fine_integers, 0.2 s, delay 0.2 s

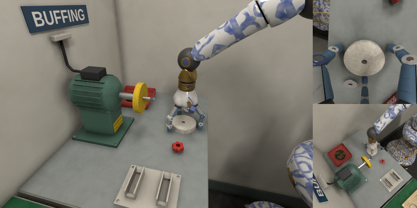R 570 -100 17, 0 0 -100, 98 -17 0, 118, tips 0 -67 147, 58 33 147, -58 33 146. Base. Camera 535 461 427, 21 -83 -51, -97 -25 0
56988,-10024,1672,-24043,-20174,31,11800,0,-6702,14669,5791,3333,14658,-5827,3342,14648,0,0,0

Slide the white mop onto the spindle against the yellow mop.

56961,-10043,1705,-24050,-20179,19,10720,0,-6202,14669,5349,3011,14656,-5327,3043,14648,-4,4,-2
